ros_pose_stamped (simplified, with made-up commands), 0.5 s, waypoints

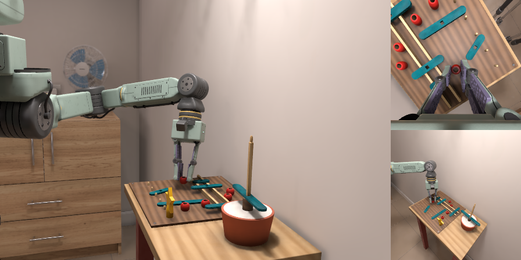R 623 43 40, -14 -26 -96, -87 50 0, 20. Base. Camera 392 -959 353, 25 95 -18, 97 -25 3
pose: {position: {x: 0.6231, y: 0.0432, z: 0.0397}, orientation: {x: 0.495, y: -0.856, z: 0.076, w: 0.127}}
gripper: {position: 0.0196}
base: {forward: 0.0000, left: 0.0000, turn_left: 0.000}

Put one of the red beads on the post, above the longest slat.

pose: {position: {x: 0.6538, y: -0.0767, z: 0.1745}, orientation: {x: 0.494, y: -0.857, z: 0.075, w: 0.128}}
gripper: {position: 0.0103}
